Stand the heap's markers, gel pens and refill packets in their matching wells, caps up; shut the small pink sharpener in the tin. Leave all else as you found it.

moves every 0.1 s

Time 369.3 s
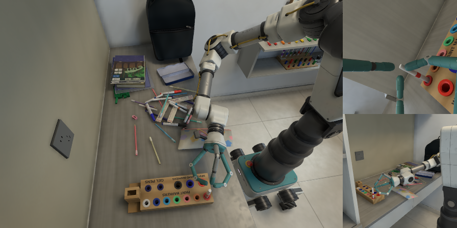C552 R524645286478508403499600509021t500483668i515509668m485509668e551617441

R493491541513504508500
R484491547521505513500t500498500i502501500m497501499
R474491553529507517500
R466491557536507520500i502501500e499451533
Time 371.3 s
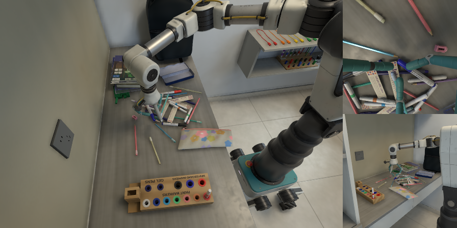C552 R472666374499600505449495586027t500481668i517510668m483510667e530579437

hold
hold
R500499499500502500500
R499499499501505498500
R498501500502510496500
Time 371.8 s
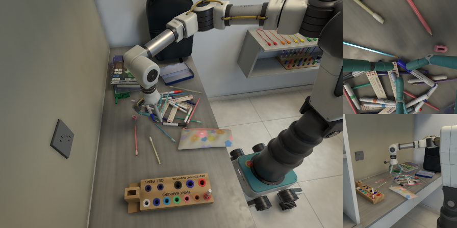C552 R472666374498600505450495586027t500481668i517510668m483510667e530579437

R497505500503514494500
R498511501504516493500
R498517502504516494500
R500520502504511495500
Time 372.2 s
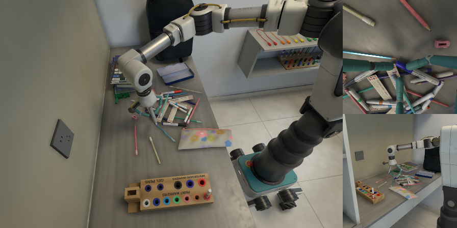C552 R471669374507599508465495593027t500481668i517510668m483510667e528581431

R501521502502507498500
R503517502
R503512502
R502506501
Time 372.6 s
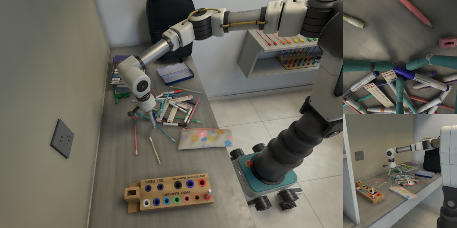C552 R472675375510599510470494595027t500481668i517510668m483510667e527584429

hold
hold
R501499499t500503500i498498500m502499500
Rt500505500i496497500m504498500
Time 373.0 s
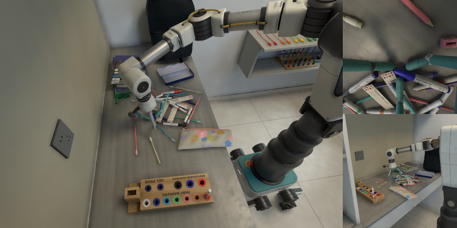C552 R472677375510599509470494595024t500482668i516509668m484509667e527584429

Rt500505500i496497500
Rt500505500i495498500m504498500
Rt500505500i495498500m504498500
Rt500505500i495498500m504498500
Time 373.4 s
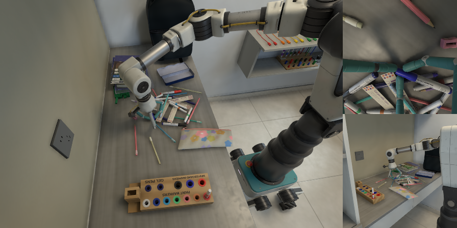C552 R472677375510599509470494595013t500488668i511506668m487507668e527584429

Rt500501499i498499499m502499499
Rt500502497i497498497m504498497
hold
Rm503498498
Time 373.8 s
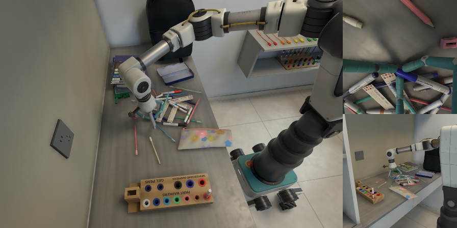C552 R472677375510599509470494595012t500489667i511506667m488507667e527584429

Rt500502499
hold
hold
R501494499
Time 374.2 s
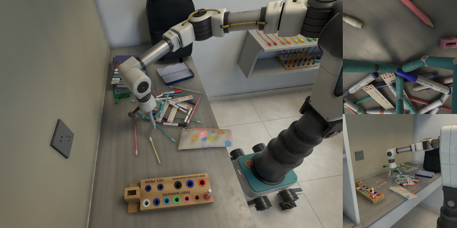C552 R472677375510599509470494595012t500489667i511506667m488507667e527584429

R501488499
R502472499
R503456498499500499500
R506441490493501499500
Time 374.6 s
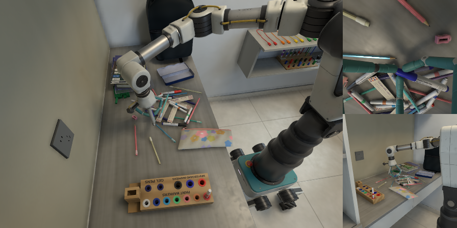C552 R472668375510599509470495595012t500489667i511506667m488507667e527581430

R513433480486503497500e505479520
R523431462473505495500
R533432447462507493500
R540437434452509491500
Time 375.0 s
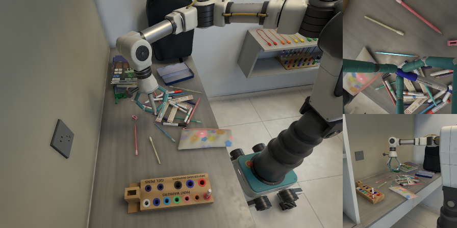C552 R479646360514596478476525594012t500489667i511506667m488507667e530576439

R545445427446509489500
R547463422444509486500
R548481419443508485500
R548497415443508484500
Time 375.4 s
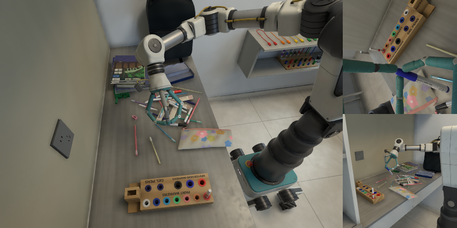C552 R495632331521563425491577563012t500489667i511506667m488507667e540589448

R547506412444508483500
R543512413450507485500e541598465
R537514419459506487500
R528514434472504491500
